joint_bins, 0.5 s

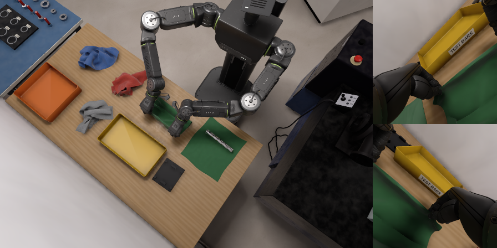R joints 104 44 -121 93 -119 49 -109, 624 -232 874, 1 0 -100, 100 -10 1, 0, tips 13 35 105, 19 42 106, 2 41 106, -11 38 102, -24 40 92. L joints 84 4 -92 65 52 -66 64, 646 -58 875, 2 0 -100, -100 10 -2, 0, tips 13 -34 105, 18 -42 106, 3 -39 106, -11 -38 102, -24 -40 92. Torso joints 648. Base. Camera 874 176 2095, -24 -16 -96, -55 84 0

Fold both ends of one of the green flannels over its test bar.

144 144 129 163 121 146 140 0 128 128 128 128 128 128 128 128 128 128 128 128 128 128 128 136 144 131 172 124 107 149 0 128 128 128 128 128 128 128 128 128 128 128 128 128 128 128 128 128 128 128
